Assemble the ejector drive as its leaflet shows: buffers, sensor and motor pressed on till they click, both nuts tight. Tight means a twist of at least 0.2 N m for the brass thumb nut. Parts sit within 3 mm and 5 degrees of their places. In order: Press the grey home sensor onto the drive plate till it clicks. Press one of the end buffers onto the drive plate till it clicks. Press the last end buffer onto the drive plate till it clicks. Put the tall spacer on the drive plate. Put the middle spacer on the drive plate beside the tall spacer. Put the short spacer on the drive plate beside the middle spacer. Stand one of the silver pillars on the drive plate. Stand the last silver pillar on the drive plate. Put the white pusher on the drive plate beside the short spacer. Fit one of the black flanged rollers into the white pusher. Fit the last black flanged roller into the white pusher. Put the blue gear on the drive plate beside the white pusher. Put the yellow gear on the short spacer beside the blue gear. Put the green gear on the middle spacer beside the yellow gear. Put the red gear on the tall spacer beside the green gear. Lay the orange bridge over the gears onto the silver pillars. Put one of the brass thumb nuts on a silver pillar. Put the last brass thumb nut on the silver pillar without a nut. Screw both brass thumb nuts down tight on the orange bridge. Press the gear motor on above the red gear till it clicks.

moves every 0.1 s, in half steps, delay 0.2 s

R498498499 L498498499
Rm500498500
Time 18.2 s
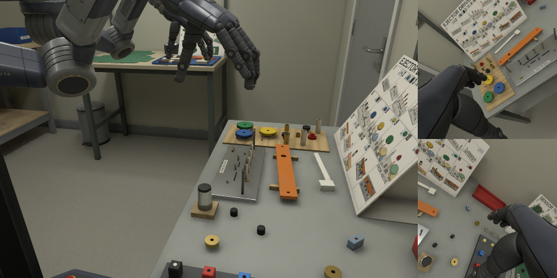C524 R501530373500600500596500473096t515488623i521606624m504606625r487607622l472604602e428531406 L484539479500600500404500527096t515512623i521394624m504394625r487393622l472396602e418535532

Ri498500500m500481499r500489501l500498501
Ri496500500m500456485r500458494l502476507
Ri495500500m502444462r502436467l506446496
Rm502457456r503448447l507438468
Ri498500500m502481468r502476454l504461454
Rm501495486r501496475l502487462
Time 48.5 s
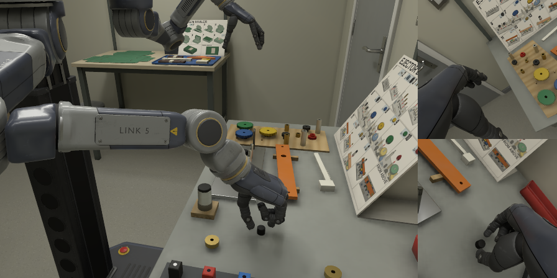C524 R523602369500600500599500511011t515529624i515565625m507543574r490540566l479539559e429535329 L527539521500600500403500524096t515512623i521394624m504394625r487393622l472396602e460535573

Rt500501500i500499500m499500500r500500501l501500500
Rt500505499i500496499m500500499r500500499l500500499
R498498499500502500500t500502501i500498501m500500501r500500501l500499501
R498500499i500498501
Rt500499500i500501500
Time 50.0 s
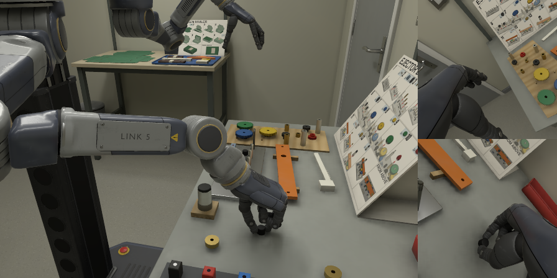C524 R523602370500600500599500510003t515534624i516561624m507544568r490540560l479540554e429535329 L527539521500600500403500524096t515512623i521394624m504394625r487393622l472396602e460535573

R488422532500502500500e508460491
R479414558500506500500e517462495
R470430584500510500500m500501498r500501499l500501499e532480503
R463458602500514500500e554500514
R461482611500516500500e574514525
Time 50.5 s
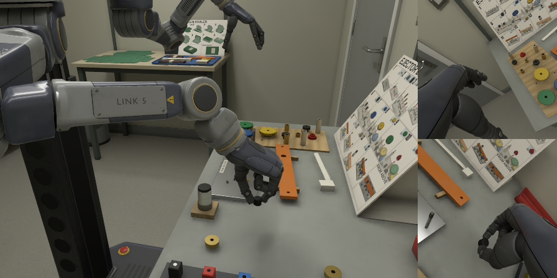C524 R519583382500600500600500506003t515534624i516561624m507544564r490541557l479540552e433527328 L527539521500600500403500523096t515512623i521394624m504394625r487393622l472396602e460535572

R461504611500514500500r499501499l500501499e585526536
R465536597500512500500e579542544
R472562577500510500500e563552545
R482566545
R492556517
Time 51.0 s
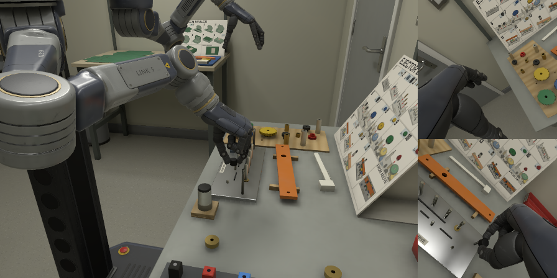C524 R510588409501600500600499493004t515534624i516561624m507545563r490542556l478542551e453536337 L527539521500600500403500524096t515512623i521394624m504394625r487393622l472396602e460535573

R497532503
hold
R498500499
hold
hold
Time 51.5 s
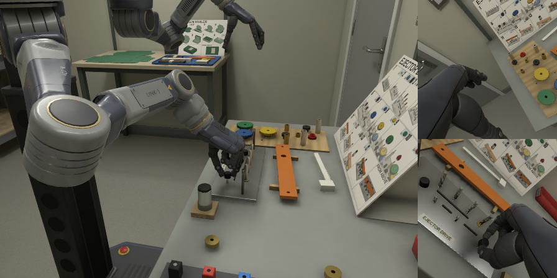C524 R509596411500600500600500493004t515534624i516561624m507545563r490542556l478542551e453541339 L527539521500600500403500524096t515512623i521394624m504394625r487393622l472396602e460535573

hold
R498502499
R498506499
R498508499
R498508501
R498508501
R498508499
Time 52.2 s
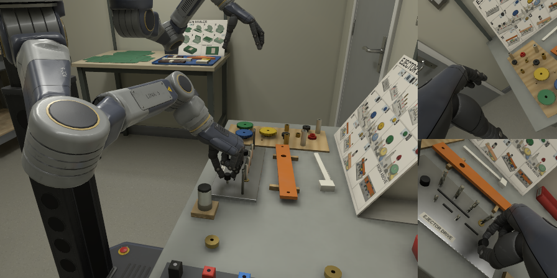C524 R509598411500600500600500493004t515534624i516561624m507545563r490542556l478542551e453542340 L527539521500600500403500523096t515512623i521394624m504394625r487393622l472396602e460535573

R498508499t502505499i501495499r500501500
Rt500502500i500498500
R498502499t500499500i500501500r500499500
Rt500498500i500502500r500499500
Rt500498500
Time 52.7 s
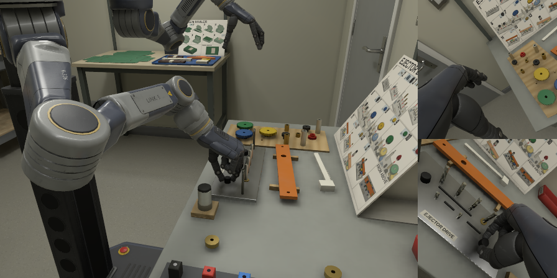C524 R509600411500600500600500493005t515534624i515562625m507545563r490543556l478542550e452543340 L527539521500600500403500524096t515512623i521394624m504394625r487393622l472396602e460535573

Rt500498500
Rt500497500m500500501r500500501l500500501
Rt500497500i500501500m500500502r500500503l501498503
Rt500497500i499502500m500499504r500499503l500499504
Rm499499508r500499507l501497504
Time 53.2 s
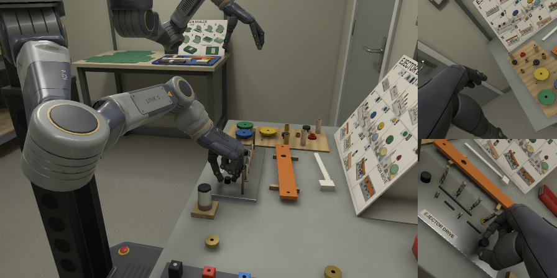C524 R509600411500600500600500493008t515530624i516563625m507545563r490542557l478541551e452543340 L527539521500600500403500524096t515512623i521394624m504394625r487393622l472396602e460535573

Ri499502500m499499505l500499505
Rt500499500r500500504
Rm500500502r500500502l500501503
R500498500m500499503r500500502l501500502
R498488501m500500502
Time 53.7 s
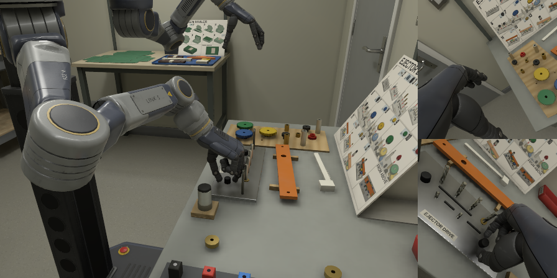C524 R509600411500600500600500493012t515528624i515566625m506543570r490541564l478539558e452543340 L527539521500600500403500524096t515512623i521394624m504394625r487393622l472396602e460535573

R496480499m500500502e506484498
R491480498m500501502
R487482499
R481488499
R477494498
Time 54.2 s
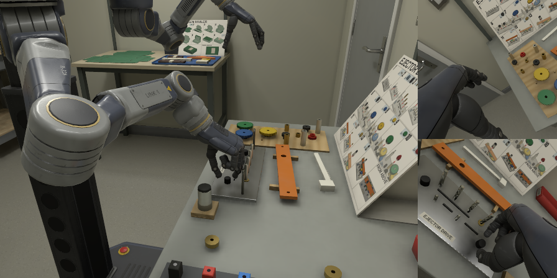C524 R508596411500600500600500493012t515528624i515567625m506543573r490541566l479539559e453540339 L527539521500600500403500524096t515512623i521394624m504394625r487393622l472396602e460535572

R480500497
R489504499
R494508500
R496510499
R496512499
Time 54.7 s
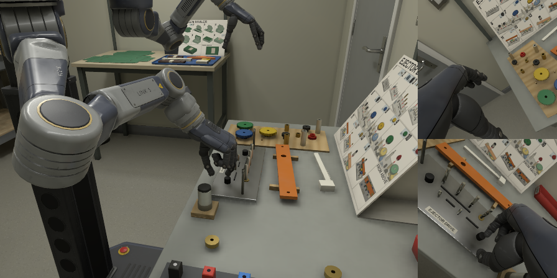C524 R504596411500600500600499493012t515528624i515567625m506543574r490541566l479539559e451541338 L527539521500600500403500524096t515512623i521394624m504394625r487393622l472396602e460535572

R496514499
R494518500i500500501
R491524498
R491526498
R491530498
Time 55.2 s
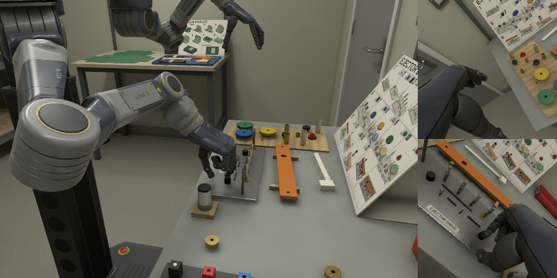C524 R504597411503600500600497493012t515528624i515566625m506543574r490541566l479539559e449542338 L526539521500600500403500524096t515512623i521394624m504394625r487393622l472396602e460535572

hold
hold
hold
Ri500502502 Li499500500m500507500r500502500
Li497500500m500533494r500520501l501508504
Li495500500m501556473r501552487l503537506
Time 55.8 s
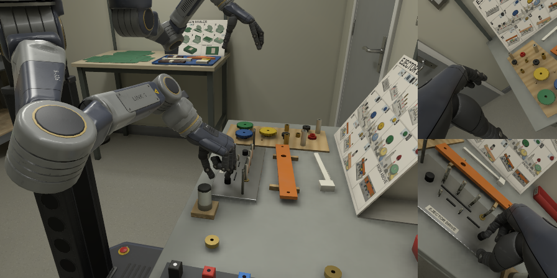C524 R504597411505600500600495493011t515528624i515565625m506543574r490541566l479539559e449543338 L526539521500600500403500524096t515512623i521394624m504394625r487393622l472396602e460535572

Li495500500m502552456r502563458l507561486
Ri500503501 Lm502529460r502544447l506556457
Lm501509477r502516459l505528452
Lm501503492r501502485l501504471
Lm500501494r500500498l500499493
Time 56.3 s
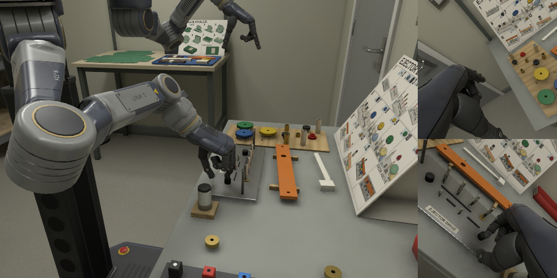C524 R504597411505600500600495493012t515528624i515565625m506543574r490541566l479539559e449543338 L526539521500600500403500523072t515512623i515395624m506455582r489460577l480462579e460535572

L501500496t500498501i500506502m500500496r500500497l500499497
R492522500i500504501 L509514481500502500500t500490502i500516502l500500498
R494512500 L523532462500504500500t500488501i500516501
R498500499i501503501e513488502 L535552440500508500500t500487501i500512500
R499490498i501502501 L541566424500512500500t500491500i500509499
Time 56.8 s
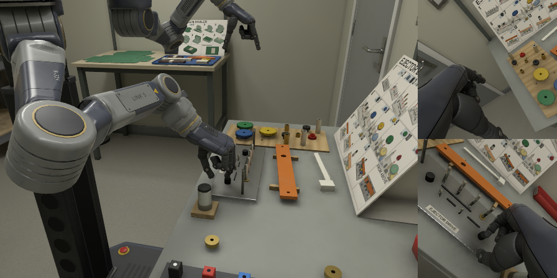C524 R504597411504600500600496493013t515528624i515567626m506543574r490541566l479539559e449542338 L528541519500600500403500524062t515508624i515406626m506457575r490460567l479461560e462537571

R498472486499498504500 L543570417500516500500i500512500
R491454467501494502500i499498499 L542572415499518498500t500497498i500512500e548528465
R482444437500488500500i499497499 L542572415499518498500t500492499i500512500e546526464
R474442408500480500500 L542572415499518498500t500489500i500510500e548528457
R470444394501474502500 L544574415499518498500t500488500i500505500e547530453
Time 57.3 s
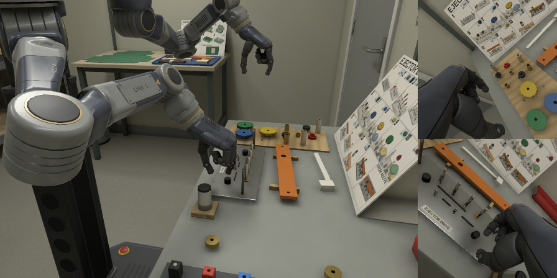C524 R503590406500600500600500496013t515528624i515568626m506543574r490541566l479539559e442533332 L540560497499600500407499538040t515495624i515423625m506457575r490460566l479461560e476544562

R471448390501470502500 L544576415499518498500t500489500i500504500e546528451
R474450393502472499500 L543574419499516498500t500490500e543524448
R475452397502476499500e381424513 L543572425499514498500t500499500i500504500e541522447
R478466417500482500500e415466516 L535562440499508498500t500501500i500501500e529520456
R484486444502488499500e451498512 L522550460498504499500t500498500i500501500e516518468
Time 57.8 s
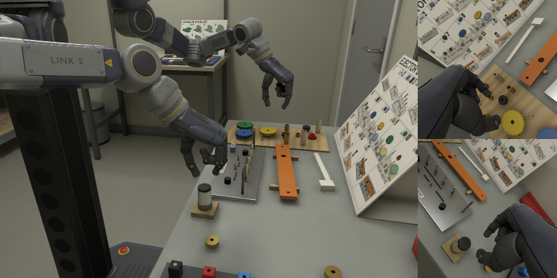C524 R495574374500600500597500523012t515528624i515567626m506543574r490541566l479539559e404506327 L554582472499600501416499554019t515478624i515432625m506457574r490460566l479461560e489551549

R492498471 L511532480498502499500t501483497i502515496m500500498r500499498l500500499
R495502491500498500500 Lt500495500i499500500m500499500r500499500l501500500
L501502502499500498500m500500501
Lt499504501m500500501r500500501l500500501
hold
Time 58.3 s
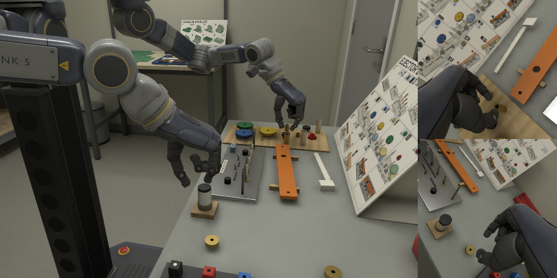C524 R493572366500600500596500528012t515528624i515567626m506543574r490541566l479539559e397507328 L557590466500600500417500556011t515472624i515436625m506456574r490459566l479461559e491553544

L498498501
Li500499500
R499500502 L496496501
hold
L499498502
R499500502
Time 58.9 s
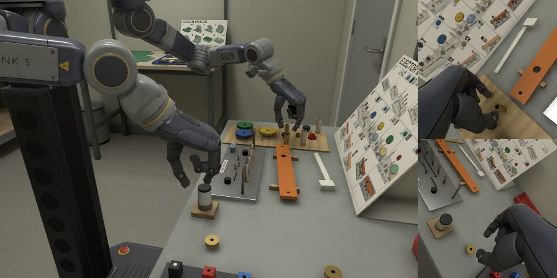C524 R493572366500600500596500528012t515528624i515567626m506543574r490541566l479539559e397507328 L557589466500600500417500556014t515474624i515433625m506456574r490460566l478461560e491553544

hold
L498504501
L499520502
L497534503t500499500i500501500
L497534503t501496499i501505499m500500499r500500499l500500499
L498524501t500499500i500501500m500500499r499500500
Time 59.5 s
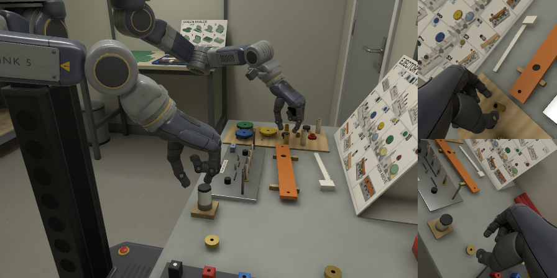C524 R493572366500600500596500528012t515528624i515567626m506543574r490541566l479539559e397507328 L557595466500600500417500556014t515473624i515433625m506456574r490460566l478461560e490555544

L498512501t500496499i500505499r500500499
L498502501t501492498i501508498m500500497r500500497l501500498
Lt500501500i500499500m500500501r500500501l501500500
Lt500499500i500501500m500500501r500500501
Lt500496499i500505499m500500499r500500499l500499499
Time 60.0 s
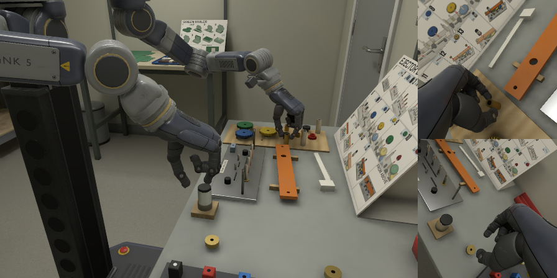C524 R493572366500600500596500528012t515528624i515567626m506543574r490541566l479539559e397507328 L557597466500600500417500556007t516469623i516438624m506457573r490460565l479461559e488557544

L498500501t501490498i501511497m500500497r500500497l500500497
Lt499503501i499497501m500500499r500500499l500500499
Lt500501501i500498501m500500502r500500502l500501502
Lt500496499i500503499m500500501r500500501l500500501
Lt501489497i502511497m500500497r500500497l501499498
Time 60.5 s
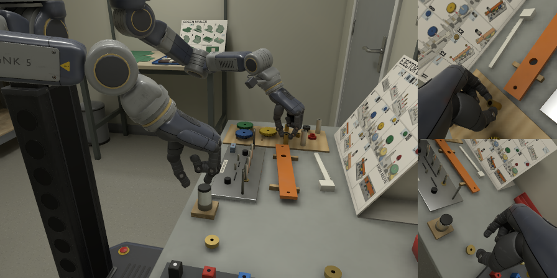C524 R493572366500600500596500528012t515528624i515567626m506543574r490541566l479539559e397507328 L557597466500600500417500556006t515469624i515439625m506457572r490460564l479461558e488557543

Lr500500497
Lt500492498i501508498m500500497r500500497
Li501507498m500500497r500500497l500500498
Lt500497499i500503499m500500497l500500498
Lt500498500i500502500m500500497r500500497l500500498
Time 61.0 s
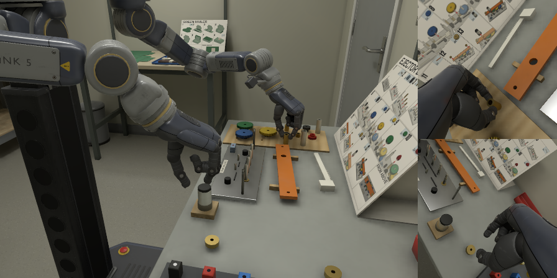C524 R493572366500600500596500528012t515528624i515567626m506543574r490541566l479539559e397507328 L557597466500600500417500556002t515466623i516441625m507456568r490460561l479460555e488557543

Lt501498500m500499498r500499498l500499498
Lt501497499i501503499
Lt501495499i501505499r500498500
L499502502
hold
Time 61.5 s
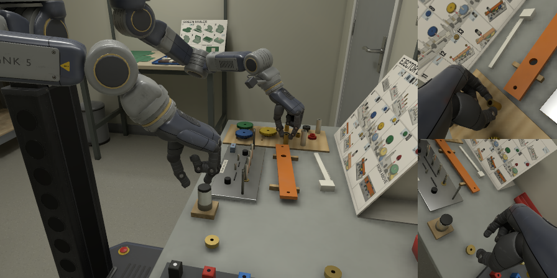C524 R493572366500600500596500528012t515528624i515567626m506543574r490541566l479539559e397507328 L557597466500600500417500556004t515467624i516441625m507455566r490459558l478459553e488557543

hold
L496474499t501494499i501506498
L493448496t501493498i501507497m500500499r499500499e518474505
L473432479t501496499i500505498e523470502
L449432460i500504499e523478493
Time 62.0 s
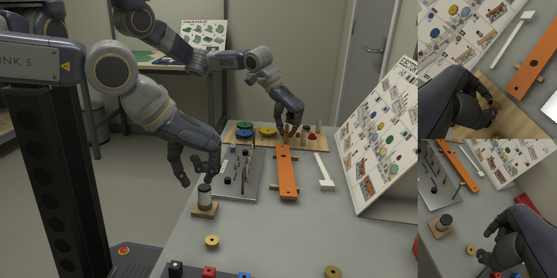C524 R493572366500600500596500528012t515528624i515567626m506543574r490541566l479539559e397507328 L556592466500600500417500556003t515466624i516441625m507455565r490458559l479459553e490555544

L428452444t501495499m500500501e522490481
L417474434t501494498i501506498m500501500e523500471
L414490431t500492498i501508498m500500499r500499499l500500499e523508462
L419500434t501491498i502509497l500499499e523508456
L438508451t501490497i502510497m500499498r500499498e514510463
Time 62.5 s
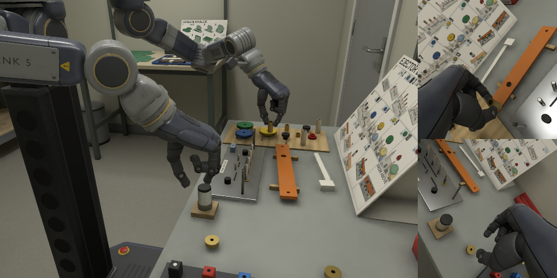C524 R493572366500600500596500528012t515528624i515567626m506543574r490541566l479539559e397507328 L535581449500600500417500555002t516466624i516441625m507456565r490458558l478459552e496553539

L460512470t501489497i502511496
L480510487t501491497i501509497l500500499
Lt500495498i500505498
Lt500497499i500504499m500500501r500500501l501501501
Lm500501502
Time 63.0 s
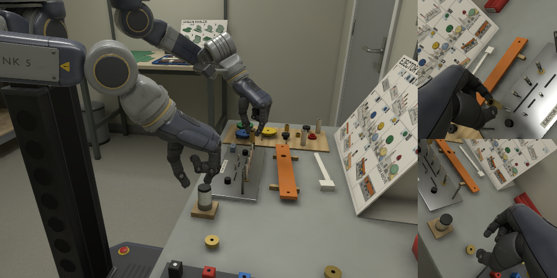C524 R493572366500600500596500528012t515528624i515567626m506543574r490541566l479539559e397507328 L528583443500600500417500555002t515466624i516442625m507455563r490457556l478458551e497555533

Lt501496499r500501502
L498500501t501495499l500500501
L500502500
L498504501
L498504501
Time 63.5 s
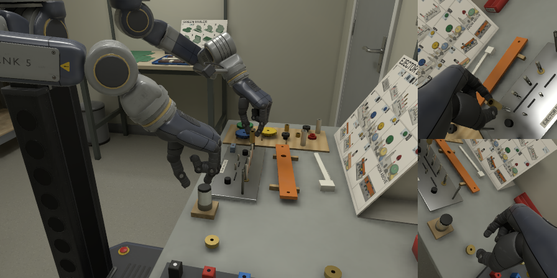C524 R493572366500600500596500528012t515528624i515567626m506543574r490541566l479539559e397507328 L528584443500600500417500555003t516466624i516441625m507456565r490458558l478459553e497555533

L498506501
L499508502
L499508502
L499508502
L499510504
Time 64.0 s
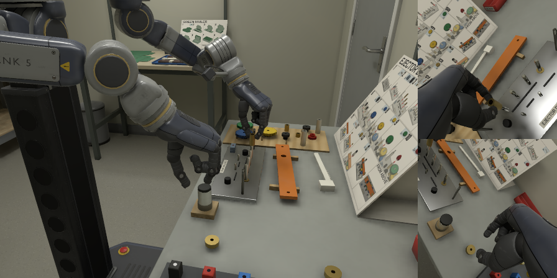C524 R493572366500600500596500528012t515528624i515567626m506543574r490541566l479539559e397507328 L528586442500600500417500556003t516466624i516441625m507456565r490458558l478459553e497556533

L499510504
L499510502
L498510501
L499510502
L499508502
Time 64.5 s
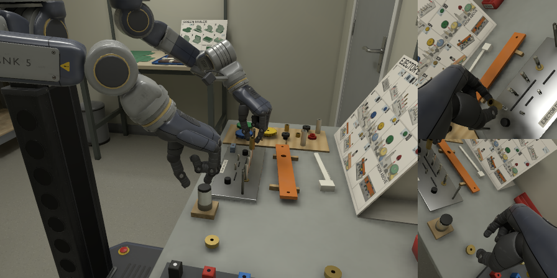C524 R493572366500600500596500528012t515528624i515567626m506543574r490541566l479539559e397507328 L528589443500600500417500555002t516466624i516441625m507456565r490458558l478459553e495558533

L499508502
L498510501
L498510501
L498510501
L499510502
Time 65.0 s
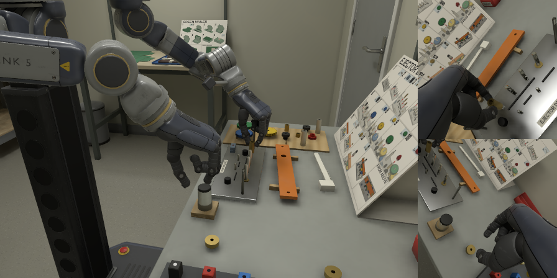C524 R493572366500600500596500528012t515528624i515567626m506543574r490541566l479539559e397507328 L528592443500600500417500555003t516466624i516441625m507456565r490458558l478459553e494559534

L499510502
L501510502t500495499i501506498m500500501
L501510502e502496501
L498510501e502496501
L498508501t500496499i501504499e498502499
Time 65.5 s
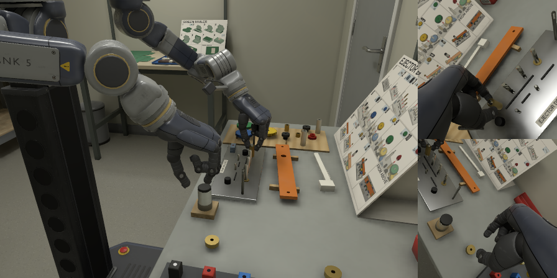C524 R493572366500600500596500528012t515528624i515567626m506543574r490541566l479539559e397507328 L528595443500600500417500556003t516466624i516442625m507456566r490458558l478459553e493560534

L499506502t500498500i500501500
Lt500501500i500499500
Lt500502500i499498500
Lt500504500i499496500
Lt500504500i499496500
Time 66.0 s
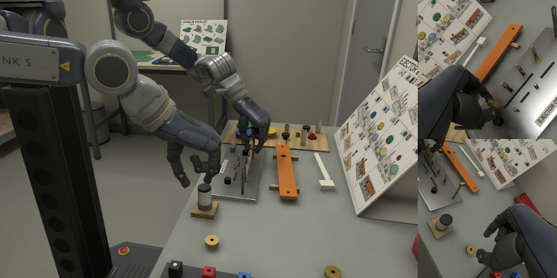C524 R493572366500600500596500528012t515528624i515567626m506543574r490541566l479539559e397507328 L528596443500600500417500555005t515468624i516440625m507456566r490458558l478459553e492561534

Li499496500m500500502r500500502l500500502
Li500497500m500499503r500501505
Lt500501500m499499504l501502503
Lm499499503r500501504l501502503
Li500499500r500501503l501501504
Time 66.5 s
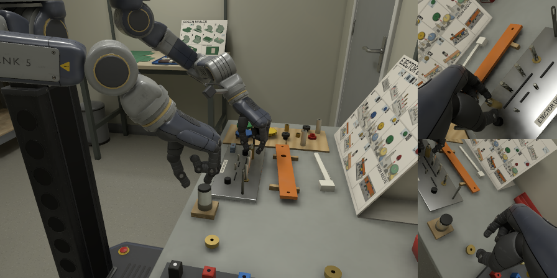C524 R493572366500600500596500528012t515528624i515567626m506543574r490541566l479539559e397507328 L528596443500600500417500555011t515471624i515435625m507455569r490459562l478460555e492561534

Lm500500502r500500502
Lm500500502r500500502l500500502
Ll500500501
Lm500500502
L498494501
L499472502m500501501
L502448506t500502500i500498500m500501501
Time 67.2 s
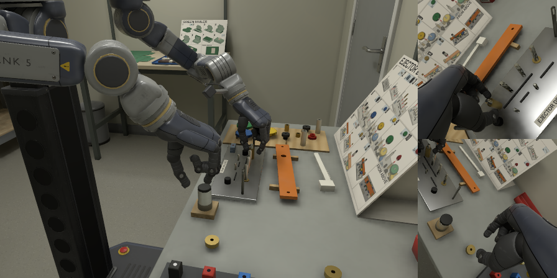C524 R493572366500600500596500528012t515528624i515567626m506543574r490541566l479539559e397507328 L528596443500600500417500555012t515472625i515434625m506455573r490460566l478461559e492561534

L515438525502496499500
L532440547500490500500t500502500m500501501
L549464571500480500500e490480538
L561490589500474500500e477488544
L565504596500470500500e470498542
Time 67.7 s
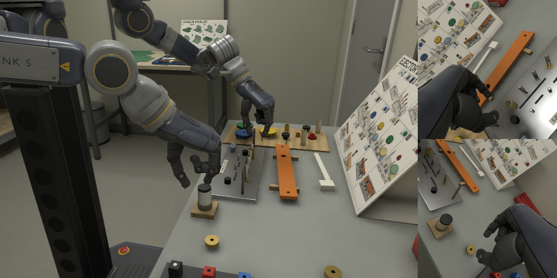C524 R493572366500600500596500528012t515528624i515567626m506543574r490541566l479539559e397507328 L535582452500600500412500548014t515474625i516432625m506457574r490460566l478461559e494555539

L565508596500466500500e472502533
L564510594500466500500e476500526
L564510594500468500500e480500518
L564514592502470499500e484498517
L557520584502476499500e487498514
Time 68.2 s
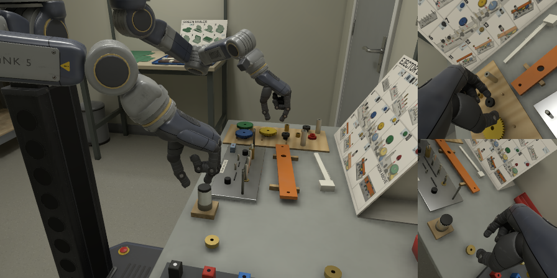C524 R493572366500600500596500528012t515528624i515567626m506543574r490541566l479539559e397507328 L553585478499600500402500520014t515474625i516432625m506457574r490460566l478461559e486555548

L540528559499484498500
L520532534
L506522513
L501506502
hold
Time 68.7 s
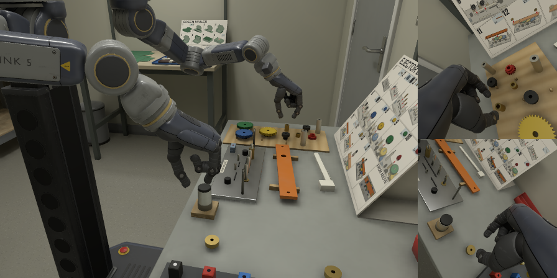C524 R493572366500600500596500528012t515528624i515567626m506543574r490541566l479539559e397507328 L563592492500600500400500507015t515474625i516432625m506457574r490460566l478461559e483556550

hold
hold
L498516501502498499500
L496534499t500497500i499503500
L496534499t500495499i500504499
L498526501t500497500i500503500
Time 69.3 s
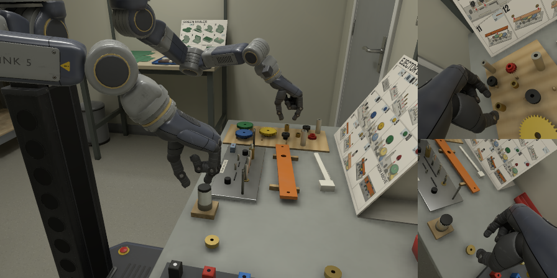C524 R493572366500600500596500528012t515528624i515567626m506543574r490541566l479539559e397507328 L563594492500600501400500506014t515474625i516432625m506457574r490460566l478461559e482558549

L499514502t500496499i500503499
Lt501493498i501507498m500500498r500500498l500500498
Lt500499500i500501500m500499500r500501500l501500500
Lt500496499i500504499m500500499r500500499l501500499
Lt500502501i500498501m500500501r500500501l500500501
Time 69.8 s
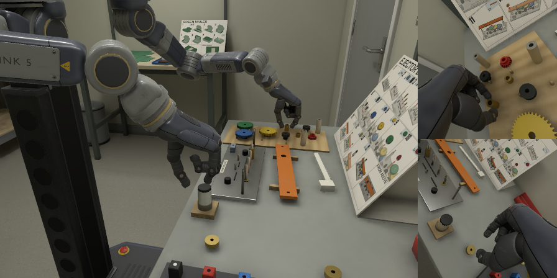C524 R493572366500600500596500528012t515528624i515567626m506543574r490541566l479539559e397507328 L563599492500600501400500506004t515467623i516439624m506457573r490460565l478461558e481560548

L498500501t500496499i500504499m500500499r500499499l500500499
Lt501491498i501508498m500500497r500500497l500500498
Lt501489497i501510497
Lm500500497r500500497l501499497
Li502509497m500500497r500500497
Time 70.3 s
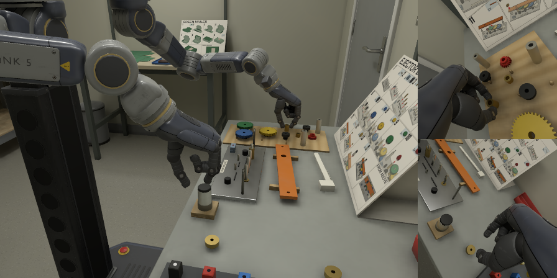C524 R493572366500600500596500528012t515528624i515567626m506543574r490541566l479539559e397507328 L563599492500600501400500506002t515465623i516440624m506457571r490460564l479461557e481560548

Lm500500497l501499498
Lm500500497r500500497l500500498
L498494501m500500497l500500498
L497472497e512484505
L492448488m500500497r500499498l500499498e520476505
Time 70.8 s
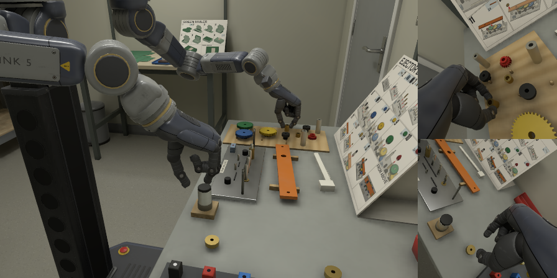C524 R493572366500600500596500528012t515528624i515567626m506543574r490541566l479539559e397507328 L563599492500600501400500506002t515465623i517440624m507456567r490460559l479460553e481560548

L472444460e526482495
L453452430e531490479
L441468411m500499499r500499498l500499499e538498464
L435482402e541502453
L434490398e542504442
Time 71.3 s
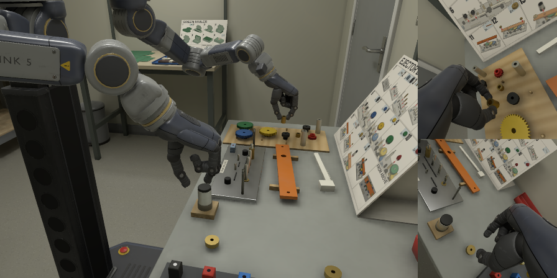C524 R493572366500600500596500528012t515528624i515567626m506543574r490541566l479539559e397507328 L552586475501600501400501506002t515465623i517440624m507456563r490459557l478458551e488556545

L434490400r499498499e543502434
L432492401e545500425
L432492401e542500415
L435490402e538498408
L438494407e531496406
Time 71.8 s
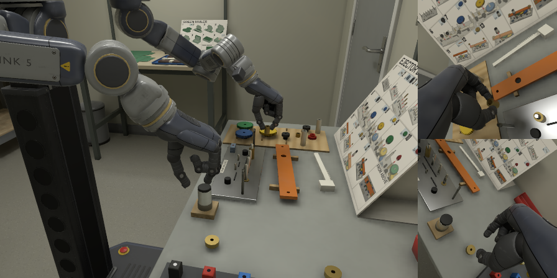C524 R493572366500600500596500528012t515528624i515567626m506543574r490541566l479539559e397507328 L536584450501600501400501506002t515465623i517440624m507455563r490457556l478458551e499557526

L453504430501500502500e516498427
L469510457e506502455
L484508482
hold
hold
